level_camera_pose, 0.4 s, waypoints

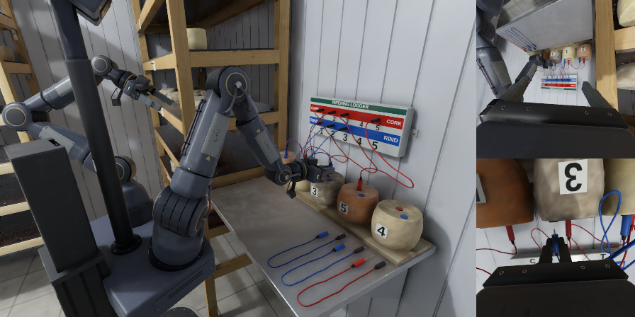R 309 360 791, 89 17 42, -43 0 90, 12. L -268 112 861, 82 58 -5, 6 0 100, 110. Base. Camera 1404, -2 36 93, 100 5 0
R577590448589517542457500590012 L433528465582558495506500600110 B500500500

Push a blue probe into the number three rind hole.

R577590448589518542457500590000
